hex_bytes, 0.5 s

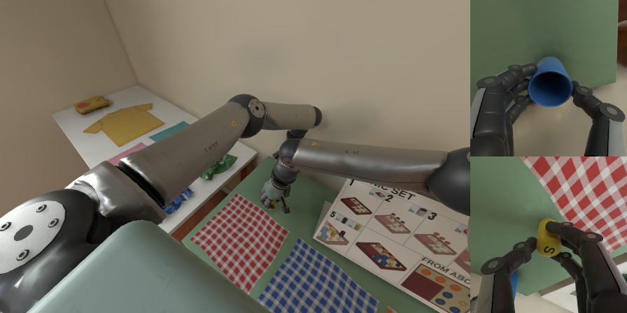R 149 618 346, -2 100 10, -98 0 -22, 29, tips 0 -24 144, 23 5 145, 0 23 146, -23 6 146. L 235 609 520, -1 100 -1, -45 0 89, 50, tips 0 36 145, 23 -24 146, 0 -32 146, -23 -21 146. Base. Head 32 46. Camera 680, 0 72 69, 100 0 0

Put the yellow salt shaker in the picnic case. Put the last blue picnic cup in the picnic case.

9EB7815137ED7F772BE2F8008008008008008008008008008008008009067A85E98007F67F7B7B800800800800800800800800800800800800800800800800800
